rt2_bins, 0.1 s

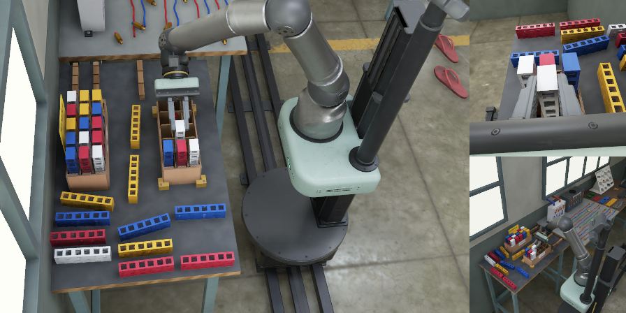R 467 116 965, 0 91 -42, 100 0 0, 22. Base. Camera 562 994 2093, -16 -56 -81, -98 15 9

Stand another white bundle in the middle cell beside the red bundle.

0 128 128 123 128 128 128 215 128 128 128
